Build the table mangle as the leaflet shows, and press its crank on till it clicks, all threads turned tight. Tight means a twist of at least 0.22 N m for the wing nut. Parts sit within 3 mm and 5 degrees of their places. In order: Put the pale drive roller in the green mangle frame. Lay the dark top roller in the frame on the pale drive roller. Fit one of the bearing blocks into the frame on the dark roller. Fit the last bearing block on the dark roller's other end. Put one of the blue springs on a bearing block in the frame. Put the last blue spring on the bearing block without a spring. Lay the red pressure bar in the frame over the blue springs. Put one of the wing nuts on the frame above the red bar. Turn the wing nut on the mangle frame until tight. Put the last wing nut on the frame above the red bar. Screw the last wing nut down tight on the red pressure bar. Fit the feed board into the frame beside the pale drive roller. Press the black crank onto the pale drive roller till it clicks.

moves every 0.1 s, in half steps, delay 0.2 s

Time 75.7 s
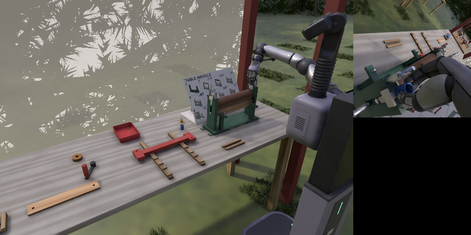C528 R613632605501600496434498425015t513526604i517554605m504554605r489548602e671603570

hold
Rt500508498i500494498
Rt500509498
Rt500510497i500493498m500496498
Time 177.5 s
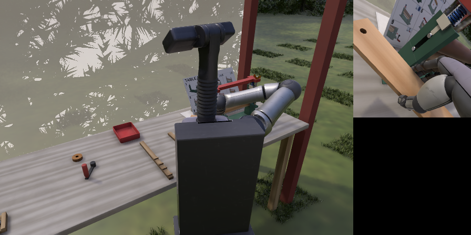C528 R545664534490599510524492597049t509523604i518585605m503584606r488583603e610599482

B500500490
hold
hold
hold
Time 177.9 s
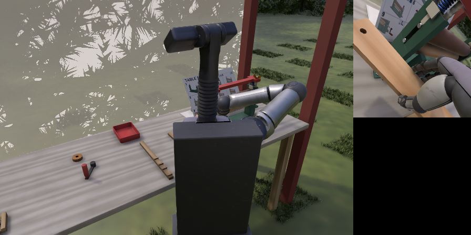C528 R550664533491599511528492596049t509523604i518585605m503584606r488583603e614599477

hold
R520486502502492499500
R545472510504482499500
R575460519510466499500
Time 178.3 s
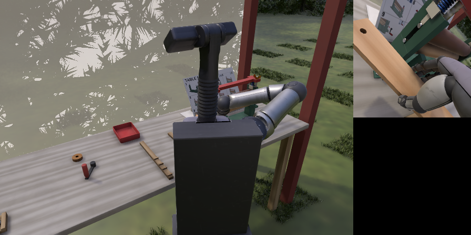C528 R550664533491599510528492596049t509523604i518585605m503584606r488583603e614599477

R593456531512452498500
R602462540516440497500
R600470549517434495500
R596480555521434494500
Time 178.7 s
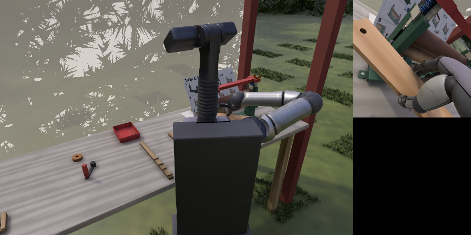C528 R563657537489599513507488599049t509523604i518585605m503584606r488583603e624605463

R593486560521436494500
R592492564520442492500
R592498569520448492500
R572502566517460493500
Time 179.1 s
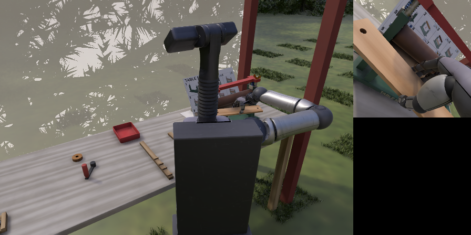C528 R580654547485597518468478592049t509523604i518585605m503584606r488583603e629615452

R544508558513472496500
R518506540508484498500
R506504519
hold
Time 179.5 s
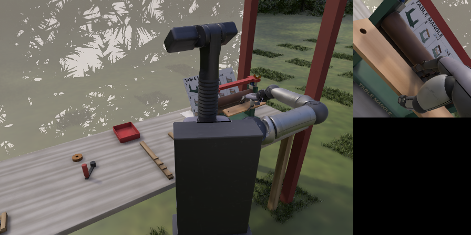C528 R592655558483596523447471580049t509523604i518585605m503584606r488583603e627612457

R498498499
hold
hold
hold
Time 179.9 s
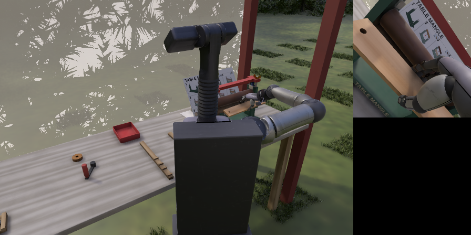C528 R593656560483596524446471579049t509523604i518585605m503584606r488583603e626612460

R491502511499500502500
R484508524499500504500
R479514534498500507500
R477516534
R481514527496500501500
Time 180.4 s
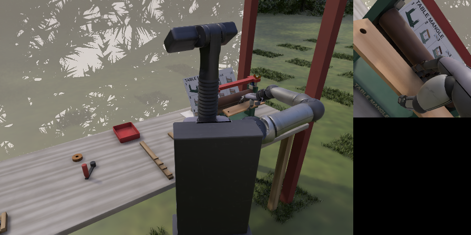C528 R592656562482595523446470579049t509523604i518585605m503584606r488583603e625611462

R486508517493500496500
R492504509492500494500
R497502503492500494500
R498502501494500495500
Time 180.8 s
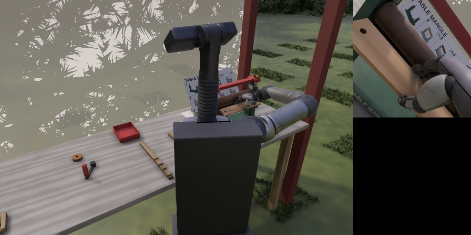C528 R588659567480596521447472580049t509523604i518585605m503584606r488583603e622610469

R498500499494500495500
R498502499494500495500
R498500501493500496500
R498502501493500496500
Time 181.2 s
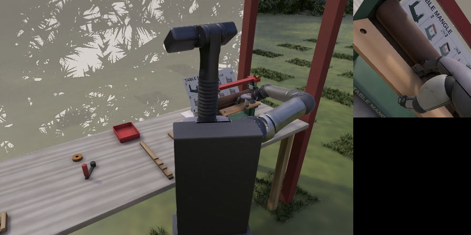C528 R588660567483597517446477581049t509523604i518585605m503584606r488583603e621609471

R498502499494500495500
R498504499494500495500
R498504499494500495500
R498504499
